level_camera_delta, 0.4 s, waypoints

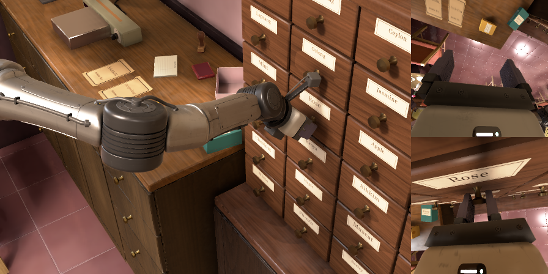R 167 797 973, 60 70 38, 53 0 -85, 25. L -216 562 1450, 0 100 0, 66 0 -75, 94. Base. Camera 1079, -4 64 77, 100 6 0

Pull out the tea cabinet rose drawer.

R500500501500500500475 L500500500 B500500500
